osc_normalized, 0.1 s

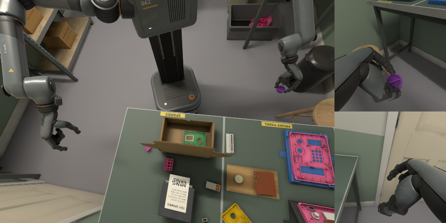R 516 -500 942, 34 25 -91, 70 -72 6, 39, tips 17 8 124, 27 84 125, 6 44 75, -13 40 67. L 445 524 713, 30 -36 -88, -68 -73 6, 22, tips 17 -16 124, 25 -64 125, 6 -45 63, -14 -43 57. Base. Camera 743 -69 1523, -38 -4 -92, 21 97 -13

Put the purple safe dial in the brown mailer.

[0.000, 0.000, 0.000, 0.000, 0.000, 0.000, 0.19, 0.000, 0.000, 0.000, 0.000, 0.000, 0.000, 0.000, 0.000, 0.000, 0.000, 0.000, 0.000, 0.074, -0.073, 0.100, -0.001, -0.002, -0.017, 0.86, 0.000, 0.000, 0.000, 0.000, 0.000, 0.000, 0.000, 0.000, 0.000, 0.000, 0.000, 0.000, 0.000, 0.000, 0.000]
